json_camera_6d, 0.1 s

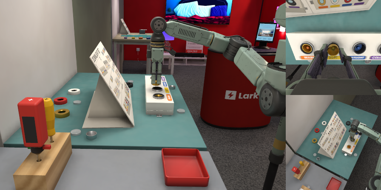R 62 -78 1103, -2 94 34, 0 -34 94, 34. Base. Camera 413, 3 -94 -34
{"arm": {"position": [0.062, -0.078, 1.103], "rotation": [-1.000, -0.022, -0.011, -0.003, -0.343, 0.939], "gripper": 0.034}, "base": [0.000, 0.000, 0.000]}

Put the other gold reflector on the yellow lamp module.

{"arm": {"position": [0.068, -0.067, 1.107], "rotation": [-1.000, -0.023, -0.011, -0.002, -0.341, 0.940], "gripper": 0.028}, "base": [0.000, 0.000, 0.000]}
